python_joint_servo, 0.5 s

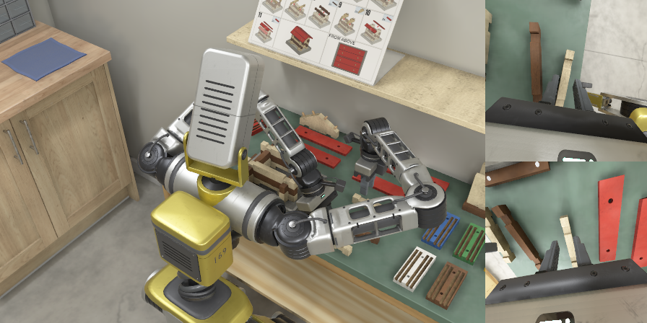R joints 109 50 -104 105 -78 88 -38, 432 -216 82, -1 0 -100, 100 3 -1, 28. L joints 125 -12 -111 106 -67 30 14, 251 -200 59, -3 -47 -88, -100 6 0, 28. Torso joints 330. Base. Camera -650 -665 1198, 57 48 -66, 62 -79 -4
right.servo_j([1.903, 0.866, -1.810, 1.833, -1.353, 1.537, -0.660])
right.gripper.move(0.028)
left.servo_j([2.178, -0.207, -1.943, 1.847, -1.172, 0.518, 0.243])
left.gripper.move(0.028)
torso.move(0.330)
base.move(0.000, 0.000, 0.000)

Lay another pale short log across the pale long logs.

right.servo_j([1.857, 0.959, -1.835, 1.829, -1.418, 1.502, -0.754])
left.servo_j([2.179, -0.208, -1.945, 1.847, -1.175, 0.514, 0.248])
